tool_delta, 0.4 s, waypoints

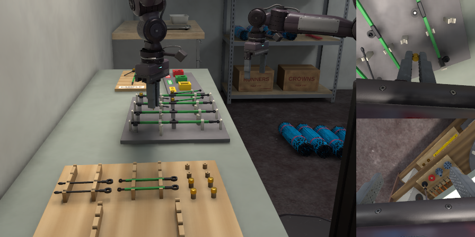R 295 331 1404, 0 100 0, -63 0 -78, 110. L -72 329 1018, 0 100 0, -46 -1 -89, 10. Base. Camera 412, 0 35 94, 100 0 0

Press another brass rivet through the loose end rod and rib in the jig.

R500500500500500500500 L416431500501500453490 B500500500
